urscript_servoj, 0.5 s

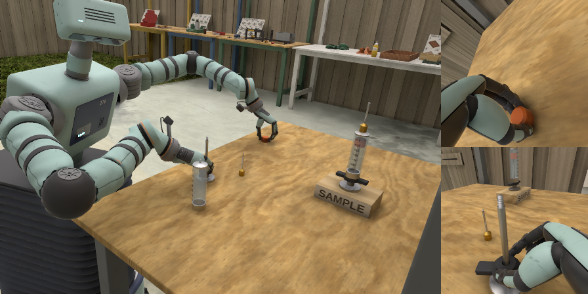R joints 84 56 -66 134 52 -85 159, 512 -6 41, 19 70 -69, 97 -26 0, 12, tips 15 22 104, 15 56 106, 5 37 59. L joints 93 87 -79 98 88 -58 61, 633 360 15, 0 0 -100, -100 -4 0, 21, tips 13 -21 105, 20 -55 105, 5 -55 105. Torso joints 112. Base. Camera 769 -837 480, -23 89 -39, 96 27 5
servoj([1.4580, 0.9696, -1.1534, 2.3308, 0.9003, -1.4891, 2.7720]) # right
rq_move(217) # right
set_thumb([0.015, 0.022, 0.104]) # right
set_index([0.015, 0.056, 0.106]) # right
set_middle([0.005, 0.037, 0.059]) # right
servoj([1.6161, 1.5218, -1.3826, 1.7162, 1.5342, -1.0125, 1.0684]) # left
rq_move(189) # left
set_thumb([0.013, -0.021, 0.105]) # left
set_index([0.020, -0.055, 0.105]) # left
set_middle([0.005, -0.055, 0.105]) # left
set_torso([0.112])
set_base([0.000, 0.000, 0.0000])

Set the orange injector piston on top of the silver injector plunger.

servoj([1.4556, 0.9629, -1.1578, 2.3250, 0.8982, -1.4867, 2.7700]) # right
rq_move(255) # right
set_thumb([0.015, 0.042, 0.098]) # right
set_index([0.017, 0.034, 0.097]) # right
set_middle([0.005, 0.037, 0.055]) # right
servoj([1.6498, 1.5304, -1.3708, 1.7230, 1.5743, -1.0643, 1.0796]) # left
rq_move(243) # left
set_thumb([0.015, -0.043, 0.097]) # left
set_index([0.018, -0.044, 0.102]) # left
set_middle([0.004, -0.046, 0.101]) # left
set_base([0.000, 0.000, 0.0002])
